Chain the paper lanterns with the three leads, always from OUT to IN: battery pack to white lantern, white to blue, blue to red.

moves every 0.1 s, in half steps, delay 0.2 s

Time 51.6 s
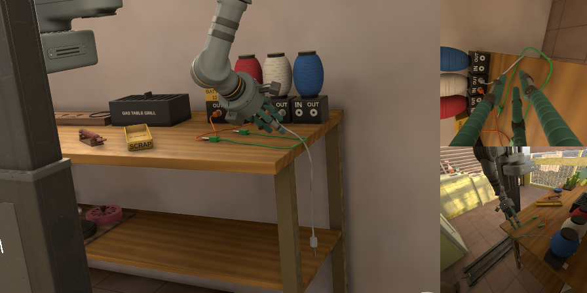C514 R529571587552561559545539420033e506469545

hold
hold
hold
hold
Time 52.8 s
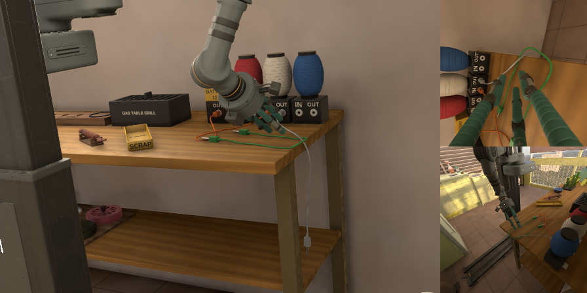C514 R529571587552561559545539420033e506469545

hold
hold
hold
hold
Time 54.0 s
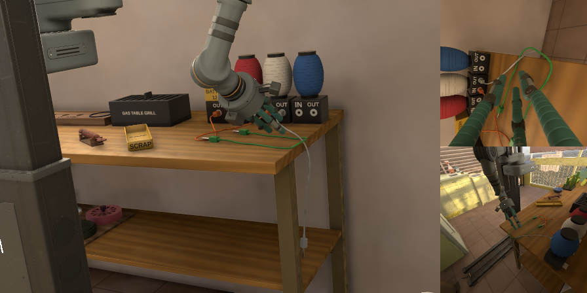C514 R529571587552561559545539420033e506469545

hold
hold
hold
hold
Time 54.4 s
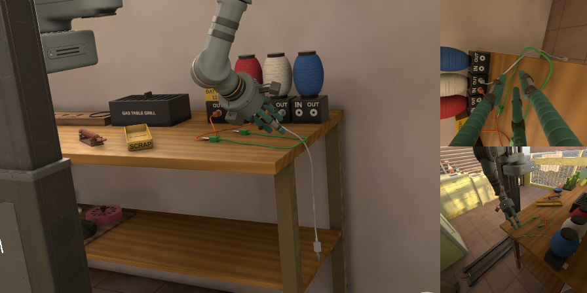C514 R529571587552561559545539420033e506469545

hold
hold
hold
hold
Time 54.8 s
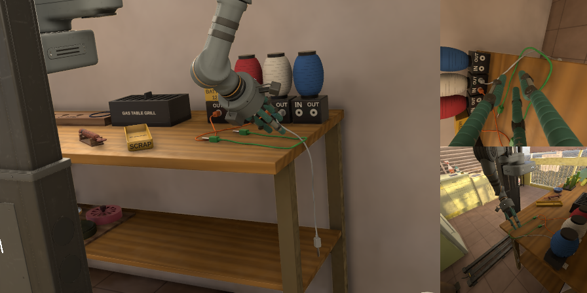C514 R529571587552561559545539420033e506469545

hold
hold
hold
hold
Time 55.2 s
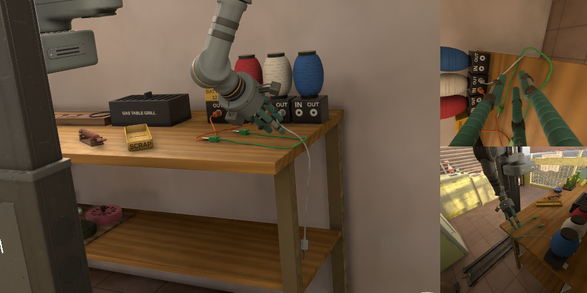C514 R529571587552561559545539420033e506469545

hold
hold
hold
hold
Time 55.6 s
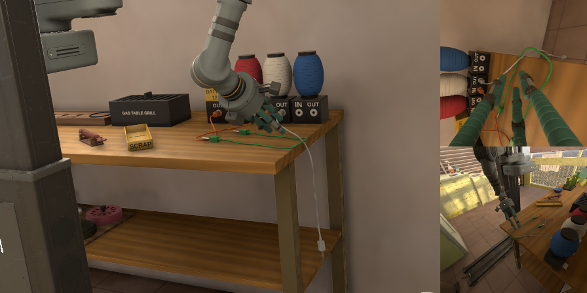C514 R529571587552561559545539420033e506469545

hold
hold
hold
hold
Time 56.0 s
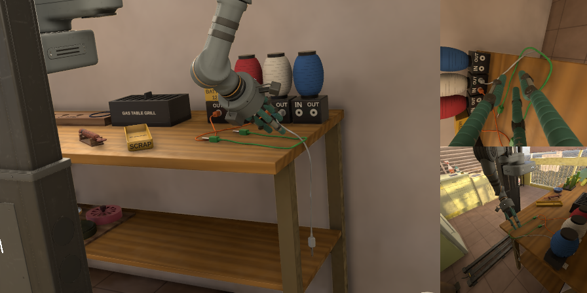C514 R529571587552561559545539420033e506469545

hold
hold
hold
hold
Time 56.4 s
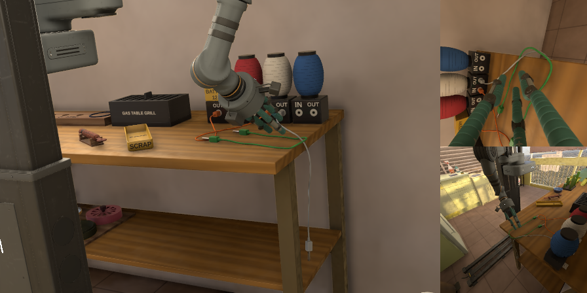C514 R529571587552561559545539420033e506469545

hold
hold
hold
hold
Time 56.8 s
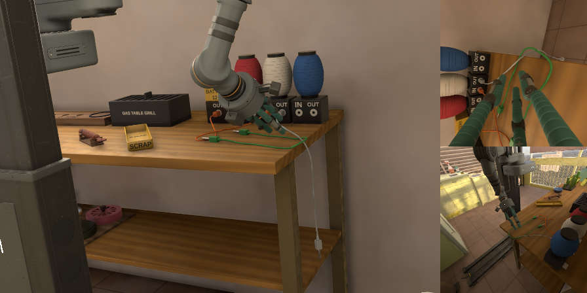C514 R529571587552561559545539420033e506469545

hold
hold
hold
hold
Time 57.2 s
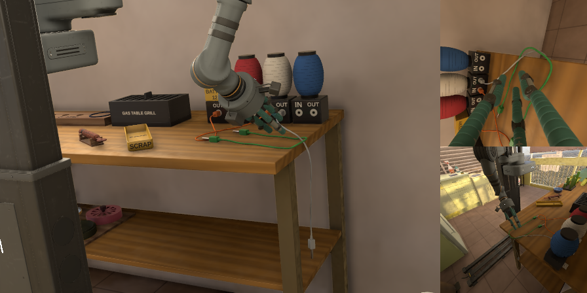C514 R529571587552561559545539420033e506469545

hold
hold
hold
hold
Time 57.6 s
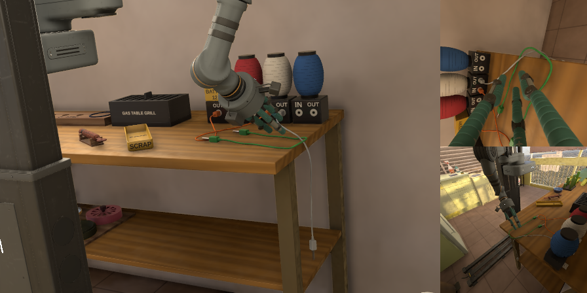C514 R529571587552561559545539420033e506469545

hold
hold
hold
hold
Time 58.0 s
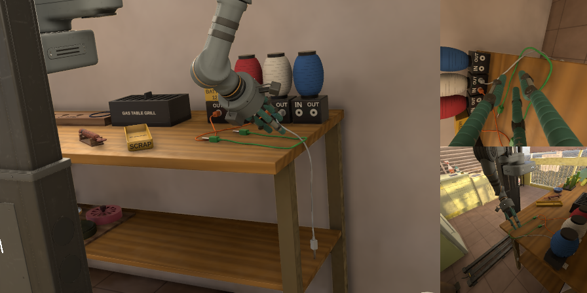C514 R529571587552561559545539420033e506469545

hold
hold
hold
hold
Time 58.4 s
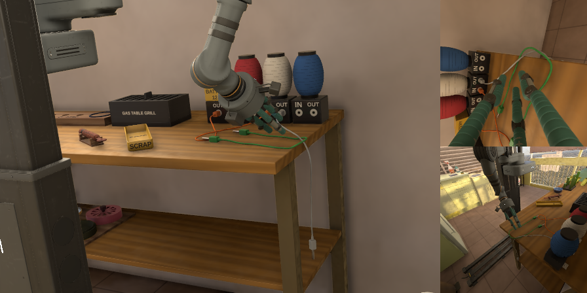C514 R529571587552561559545539420033e506469545

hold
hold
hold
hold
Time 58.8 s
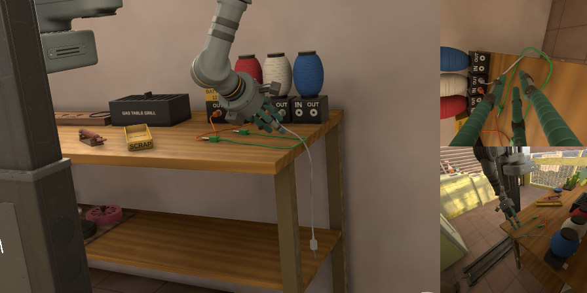C514 R529571587552561559545539420033e506469545

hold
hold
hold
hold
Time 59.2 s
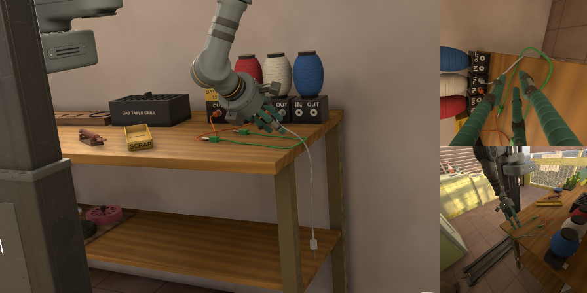C514 R529571587552561559545539420033e506469545

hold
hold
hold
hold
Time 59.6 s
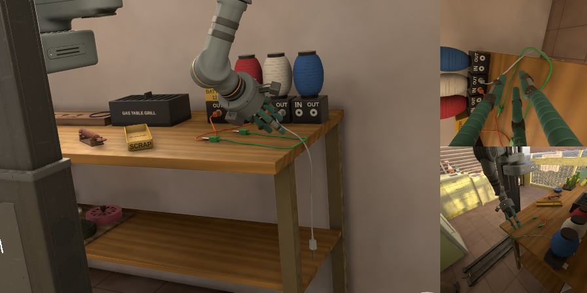C514 R529571587552561559545539420033e506469545

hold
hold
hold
B500497500
B500487500
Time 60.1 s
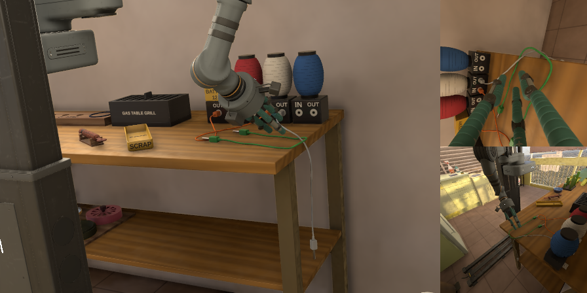C514 R529571587552561559545539420033e506469545

B500473500
B500459499
B500448499
B501441499
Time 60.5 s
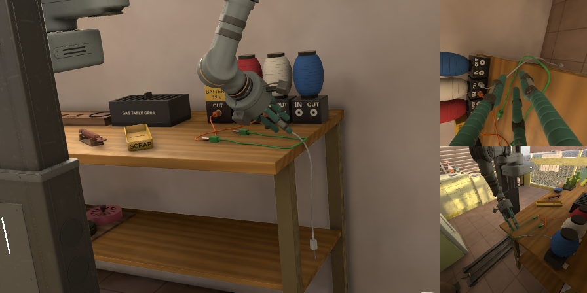C514 R535570583552561559545539420033e511469542

B501440499
R501500502 B500442499
B500447500
B500457500
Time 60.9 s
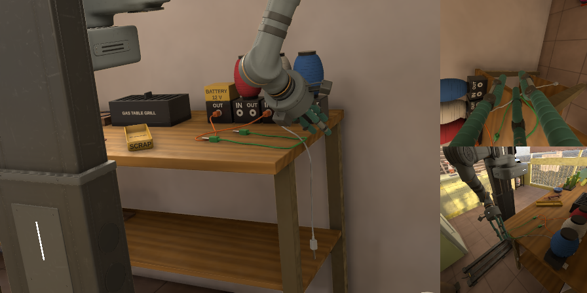C514 R559571571552561559545539420033e533469530

B500469500
B500483499
hold
hold
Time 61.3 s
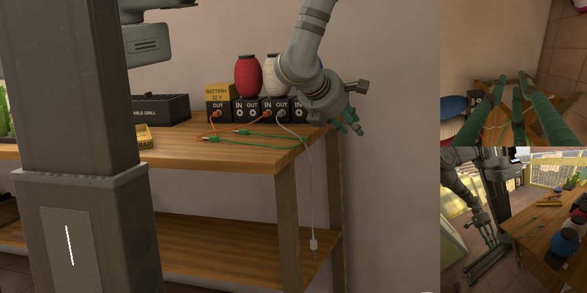C514 R574571562552561559545540420033e550469521

hold
hold
hold
hold
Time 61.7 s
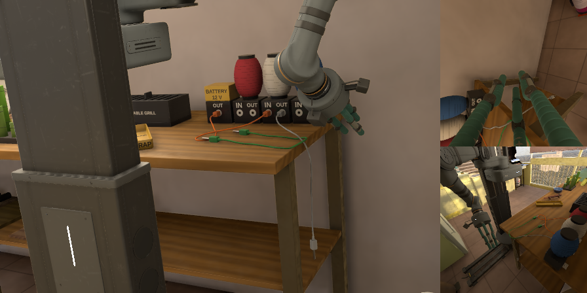C514 R574570562552561559545539420033e551469520

hold
hold
R500508500
R500520500e500520500
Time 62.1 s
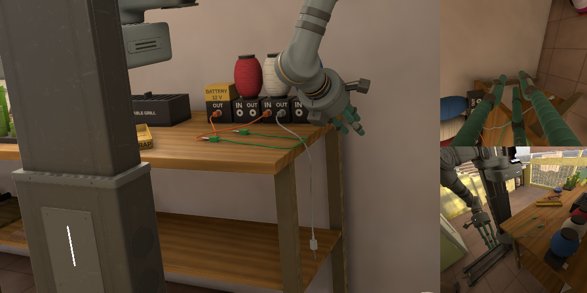C514 R574570562552561559545539420033e551469520

R500534500e500534500
R500546500e500546500
R500548500e500550500
R500544500e500544500
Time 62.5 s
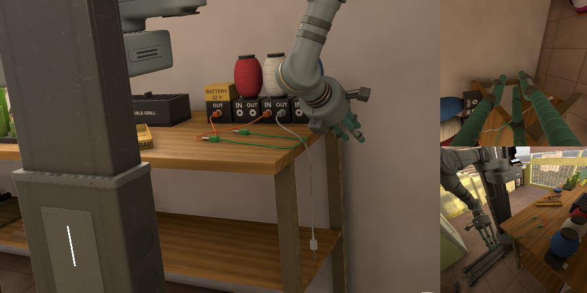C514 R574576562552561559545539420033e551473520

R500540500e500538500
R500540500e500540500
R500542500e500540500
R500544500e500544500
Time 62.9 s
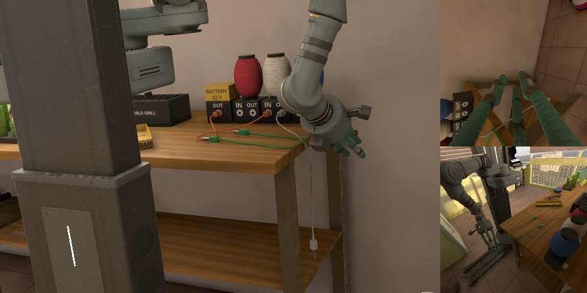C514 R574586562552561559545539420033e551483520

R500544500e500544500
R500538500e500538500
R500526500e500524500
hold
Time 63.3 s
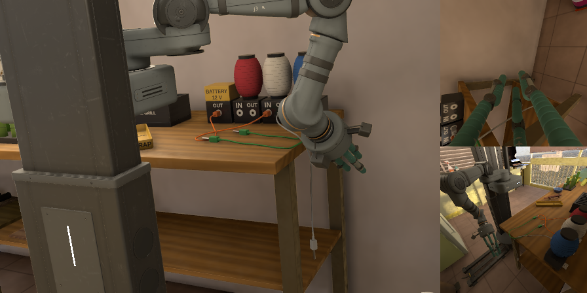C514 R574596562552561559545539420033e551493520

hold
R500500500
hold
hold
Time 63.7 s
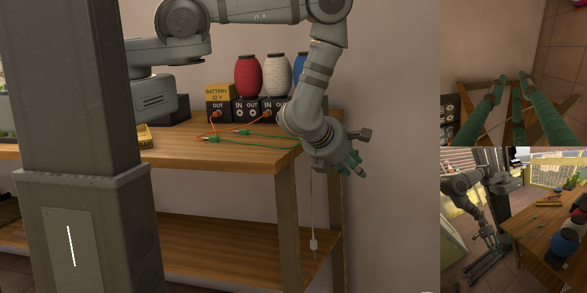C514 R574598562552561559545539420033e551496520

R503518501502510510500
R503536501503520520500
R503542503504524524500
R503538503504524524500
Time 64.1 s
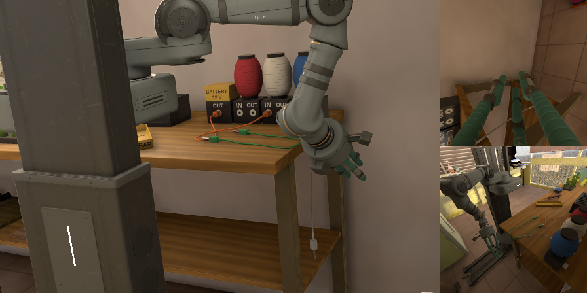C514 R574600562552563557539542418033e551497521

R503534501503524525500
R500532500503524526500
R501530502503526526500
R501528502503526526500
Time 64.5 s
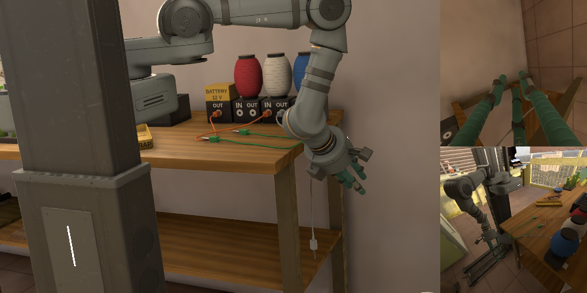C514 R575609563549571550515550415033e552499527

R501528502503524526500
R502526499503524526500
R500524500503524525500
R501524502503524525500
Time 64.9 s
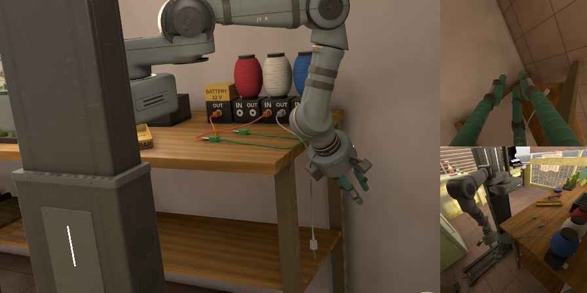C514 R575615563543579544488554416033e552499532

R499526503503526526500
R499524503503526526500
R497524503505524526500
R495524504505524526500
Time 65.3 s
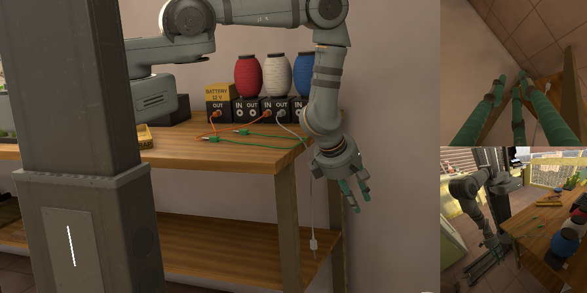C514 R575620563535585539462551423033e552499536

R495522504503524526500
R496520506503524525500
R494520507503526525500
R491522505505526526500
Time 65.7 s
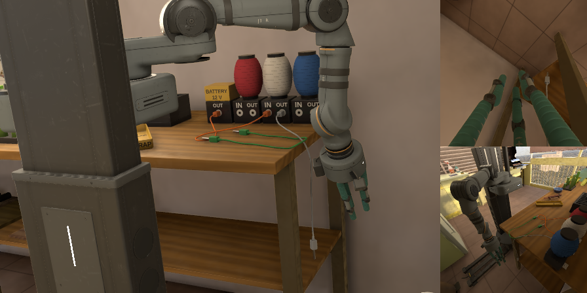C514 R574625564525590537439544434033e553501537

R490520508505524526500
R490520508503524526500
R488518509503526526500
R486518509505526526500
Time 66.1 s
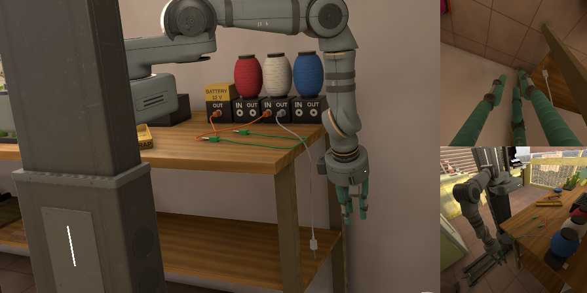C514 R573630566514592536421532448033e553504538

R487518511505526526500
R484518510503526526500
R481516513503524526500
R481514513505524526500
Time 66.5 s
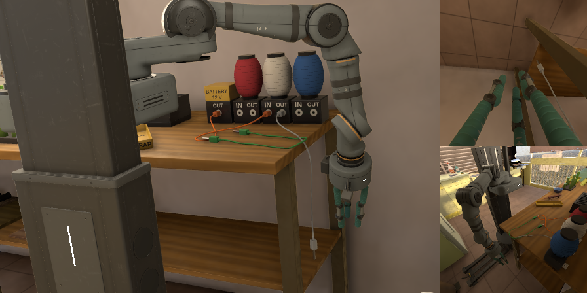C514 R570634568503593538407517466033e553508539

R479514512505526526500
R478512515505526526500
R476512517503526526500
R476512515503526526500
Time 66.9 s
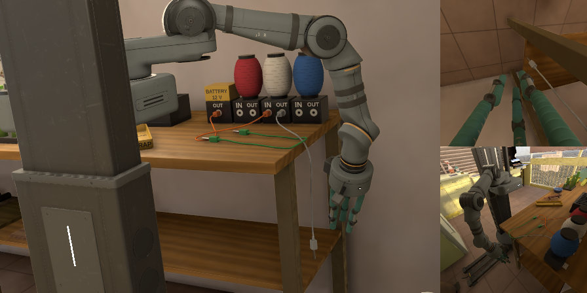C514 R566637571492591541401499484033e552514539

R474512516504526524500
R471512519504526524500
R471514521504522524500
R475514518503518520500
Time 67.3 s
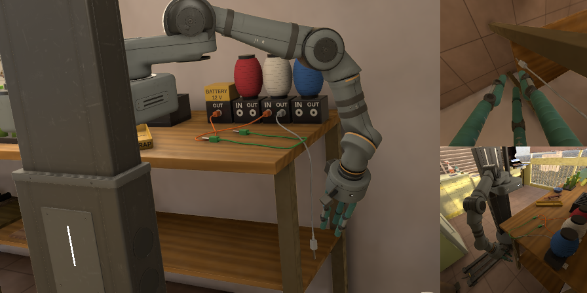C514 R560640574483587546402480503033e550521539

R484508510502512510500
hold
hold
hold
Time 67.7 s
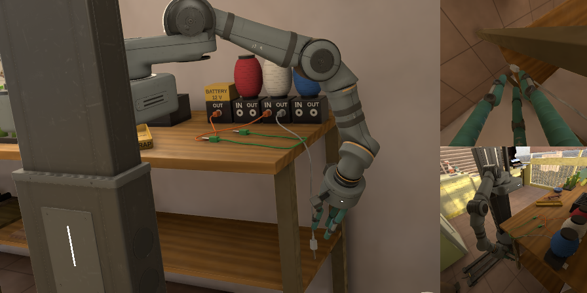C514 R555642578479584550406469513033e548526539

R497516499497498499500
R493534498493498498500
R490544502490498495500
R489548504489498493500
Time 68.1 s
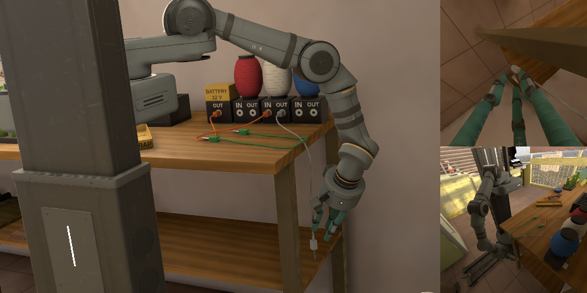C514 R555645577479585549406469513033e548527539

R487542516492498495500
R486530526
R491516527
R492508520
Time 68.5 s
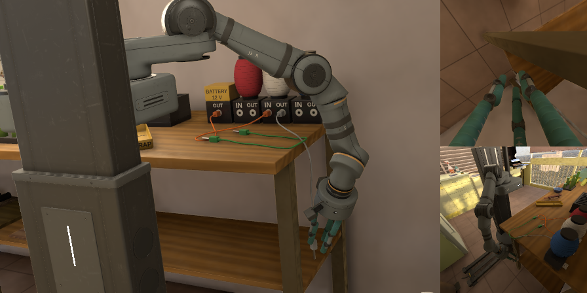C514 R552654580481588543405473513033e544534544

R495502510
R499500503
hold
R500500500
